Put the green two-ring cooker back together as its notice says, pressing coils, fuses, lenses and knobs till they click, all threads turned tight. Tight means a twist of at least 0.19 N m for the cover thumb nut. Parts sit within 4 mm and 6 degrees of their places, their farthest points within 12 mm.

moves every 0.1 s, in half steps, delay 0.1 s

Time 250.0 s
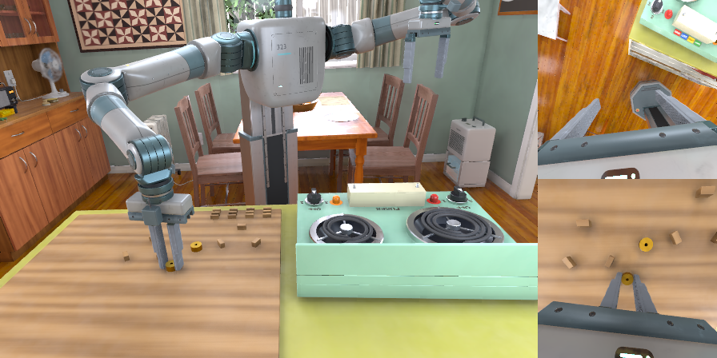C524 R439628413500600500598500479026e393538482 L619552534500600500412500453128e672500599

hold
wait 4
R505488505
R513478508500498500500
R536466517500492500500
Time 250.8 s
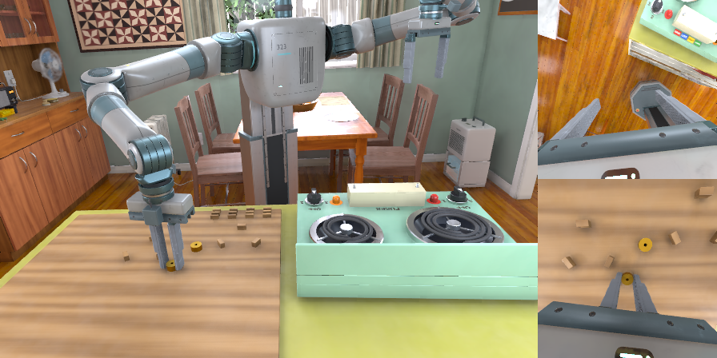C524 R439627414500600500598500479026e392537482 L619552534500600500412500453128e672500599

R562460526500484500500
R589458537500478500500
R606458544500472500500
R616460546500466500500
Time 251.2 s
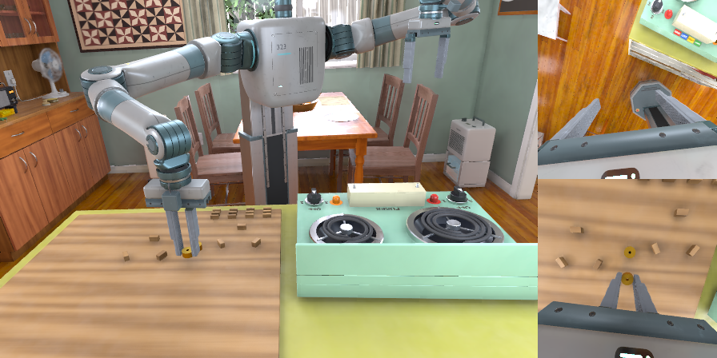C524 R453620419500600500600500491026e395537480 L619552534500600500412500453128e672500599

R619462548500462500500
R619464548502460500500e552496461
R617464548502458500500
R617466548500458498500
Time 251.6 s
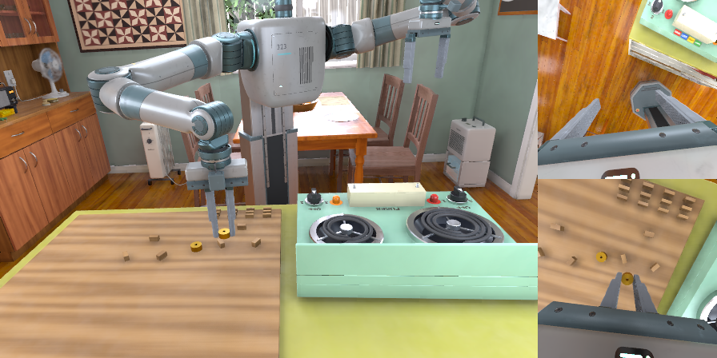C524 R474614427499600500599501515026e403536474 L619551534500600500412500453128e672500599

R617466548500456498500
R615466548500456498500
R613466547500456500500
R613468547500456500500
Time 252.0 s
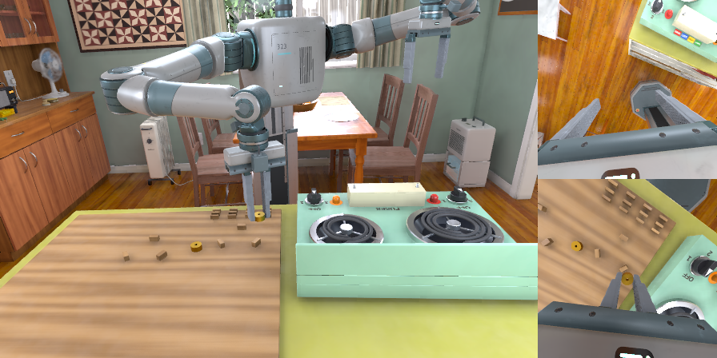C524 R494608435500600500591500541026e415536467 L619552534500600500412500453128e672500599

R613470547500456500500
R616468546500456500500
R617466548500456500500e600490464
R619468548500456500500e606488467
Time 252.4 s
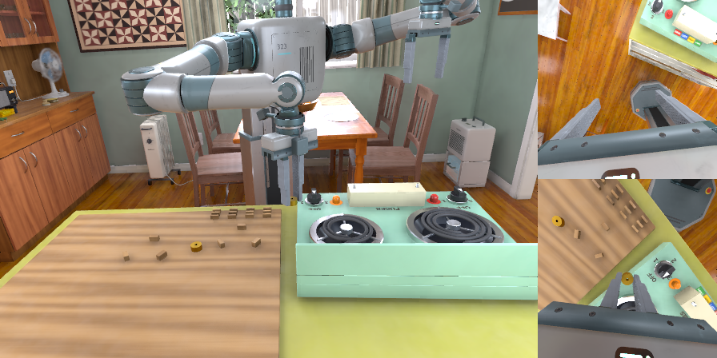C524 R514603443500600500577500564026e431536460 L619552534500600500412500453128e672500599

R619470548500458500500e609490471
R617472548500460498500e614490476
R617474548500464498500
R610480545500468498500
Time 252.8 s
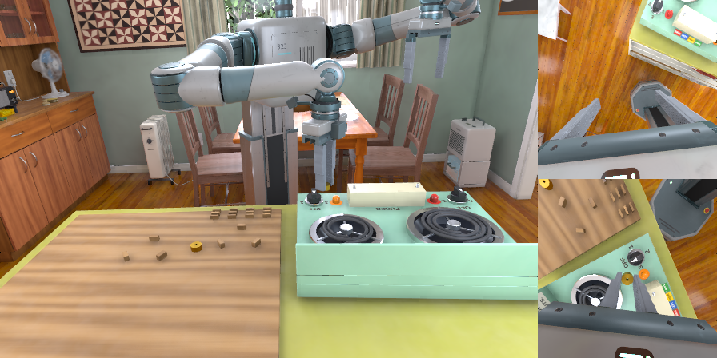C524 R535599452500600500559500581026e450534456 L619552534500600500412500453128e672500599

R600488543500474500500
R573498532500482500500
R547506521
R521508510500496498500
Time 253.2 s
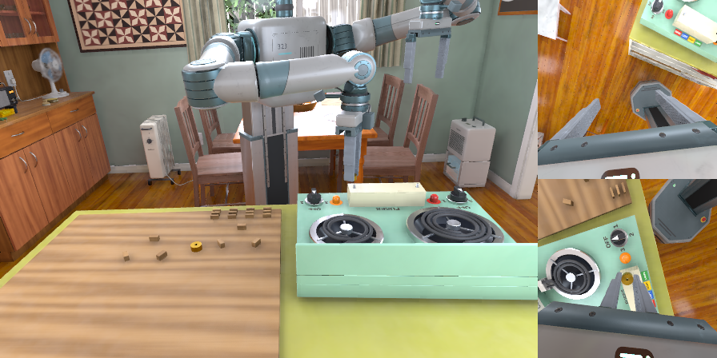C524 R550598458500600500548500588026e465534455 L620552535500600500412500453128e672500599

hold
hold
hold
hold
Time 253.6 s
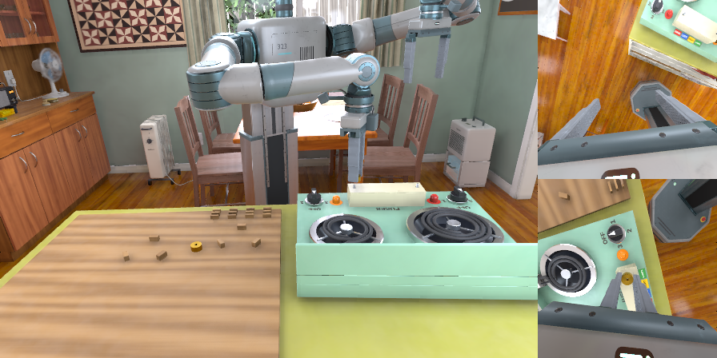C524 R551599458500600500548500588026e466534455 L619552535500600500412500453128e672500599

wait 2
R496498501
hold
R496498501
hold
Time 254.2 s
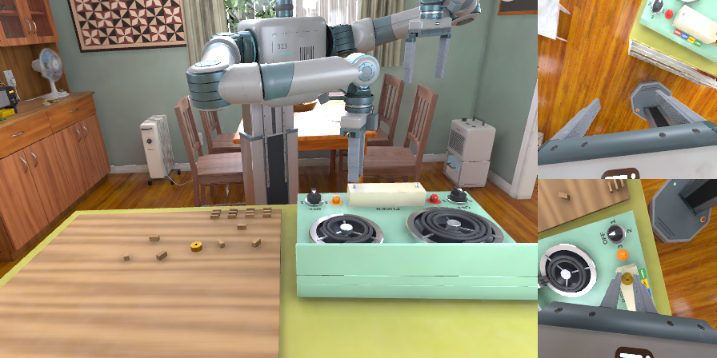C524 R551599458500600500548500588026e465534455 L619552535500600500412500453128e672500599

hold
R498508502
R498516502
R496520501
R498518500
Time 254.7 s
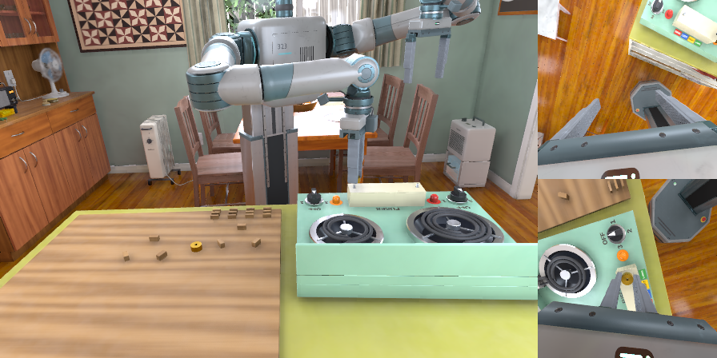C524 R551601458500600500548500588026e465536455 L619552535500600500412500453128e672500599

R498512500
hold
hold
hold
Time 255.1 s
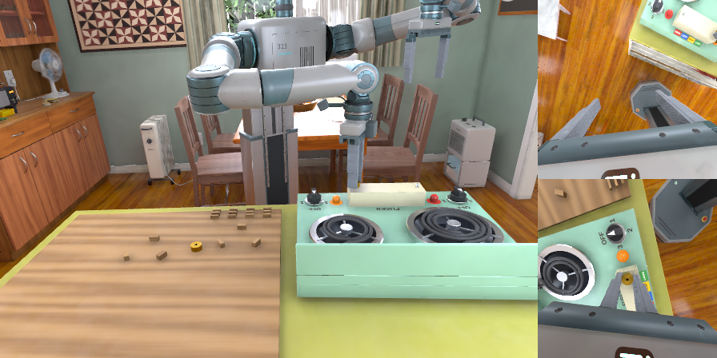C524 R551603458500600500548500588026e465537455 L619552535500600500412500453128e672500599

R498502502
R498506502498506500500
R498506502498546500500
R498504502500590500500
R498504502500622500500
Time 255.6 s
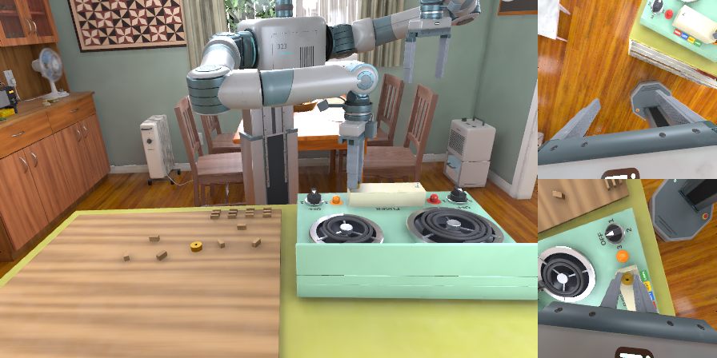C524 R551603458500600499560500580026e465537455 L619552535500600500412500453128e672500599

R498504502500634500500
R498504502500638498500
R498502502500638498500
R498502502500638498500
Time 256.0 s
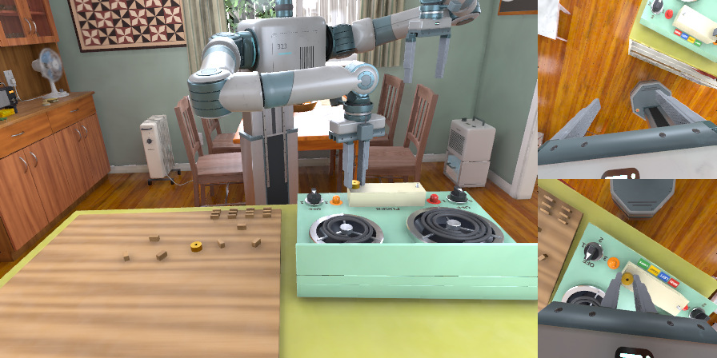C524 R551603458500600499599500513026e466540456 L619552535500600500412500453128e672500599

R498502502500638498500
R498502502500640498500 L498498502
R498502502500640498500
R498502502500638498500
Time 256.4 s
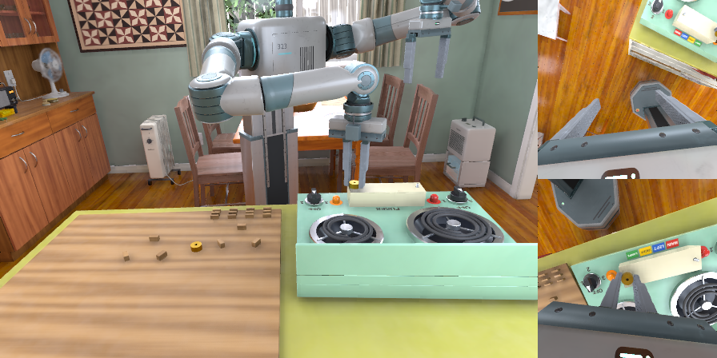C524 R551603458500600500576500435026e466543456 L619552535500600500412500453128e672500599

R498502502500638498500
R498502502500638498500
R498502502500640500500
R498502502500640500500
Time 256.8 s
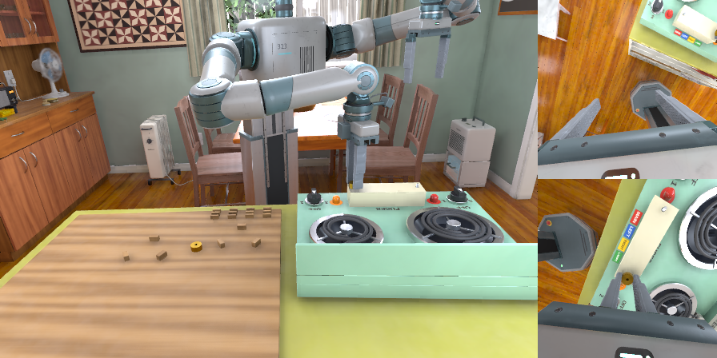C524 R551603458500600500503500400026e466546457 L619552535500600500412500453128e672500599

R498502502498638500500
R498502502498638498500e506514503
R498502502498638498500
R498502502500640498500
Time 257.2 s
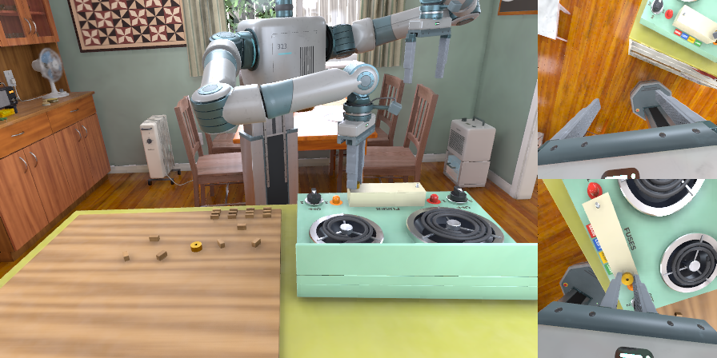C524 R551603458500600500428500430026e466548457 L619552535500600500412500453128e672500599

R498502502500640498500
R498502502500638498500
R498502502500638498500
R498502502500638498500
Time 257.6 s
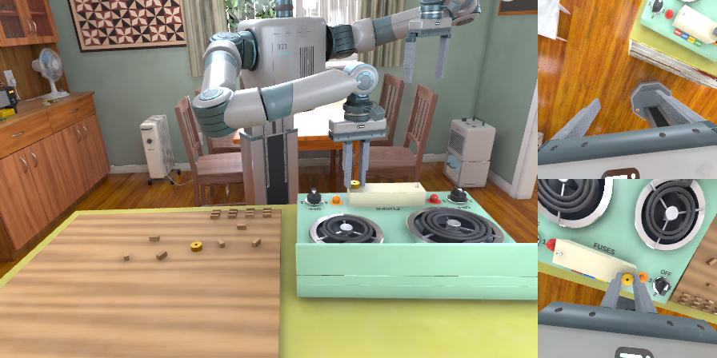C524 R551604458500600499400500506026e467552458 L619552535500600500412500453128e672500599

R498502502500640498500
R500502502500640498500
R500502502500632498500
R498500502500592498500
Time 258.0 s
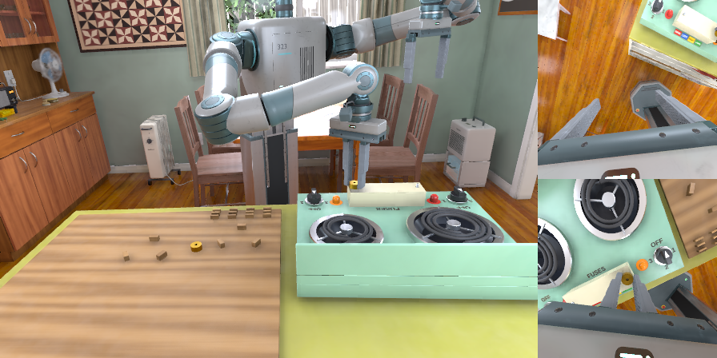C524 R551604458500600500438500578026e468557460 L619552535500600500412500453128e672500599

hold
R498500502500516500500
hold
hold
